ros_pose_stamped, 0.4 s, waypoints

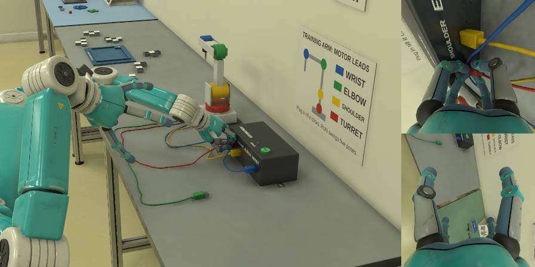R 375 -264 398, 69 44 -58, 66 -71 25, 126, tips 0 -73 123, 72 0 123, 0 72 123, -72 0 123. L 691 330 52, 71 23 -66, -35 -70 -62, 5, tips 0 15 120, 6 0 115, 0 -3 115, -19 0 122. Base. Camera 314 -1293 848, 16 89 -42, 99 -17 1
right_pose: {position: {x: 0.3747, y: -0.2636, z: 0.3981}, orientation: {x: -0.804, y: -0.377, z: -0.456, w: 0.058}}
right_gripper: {position: 0.1261}
right_thumb: {thumb_x: 0.0000, thumb_y: -0.0725, thumb_z: 0.1232}
right_index: {index_x: 0.0724, index_y: 0.0000, index_z: 0.1233}
right_middle: {middle_x: 0.0000, middle_y: 0.0724, middle_z: 0.1233}
right_ring: {ring_x: -0.0724, ring_y: 0.0000, ring_z: 0.1233}
left_pose: {position: {x: 0.6906, y: 0.3305, z: 0.0516}, orientation: {x: -0.862, y: 0.297, z: -0.328, w: 0.246}}
left_gripper: {position: 0.0054}
left_thumb: {thumb_x: 0.0000, thumb_y: 0.0153, thumb_z: 0.1203}
left_index: {index_x: 0.0058, index_y: 0.0000, index_z: 0.1149}
left_middle: {middle_x: 0.0000, middle_y: -0.0035, middle_z: 0.1145}
left_ring: {ring_x: -0.0190, ring_y: 0.0000, ring_z: 0.1217}
base: {forward: 0.0000, left: 0.0000, turn_left: 0.000}

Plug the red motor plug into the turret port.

right_pose: {position: {x: 0.3763, y: -0.2635, z: 0.3976}, orientation: {x: -0.804, y: -0.377, z: -0.456, w: 0.058}}
left_pose: {position: {x: 0.6942, y: 0.3319, z: 0.0524}, orientation: {x: -0.860, y: 0.296, z: -0.334, w: 0.248}}
left_gripper: {position: 0.0000}
left_thumb: {thumb_x: 0.0000, thumb_y: -0.0125, thumb_z: 0.0993}
left_index: {index_x: -0.0185, index_y: 0.0000, index_z: 0.0938}
left_middle: {middle_x: 0.0000, middle_y: 0.0196, middle_z: 0.0932}
left_ring: {ring_x: 0.0222, ring_y: 0.0000, ring_z: 0.0847}
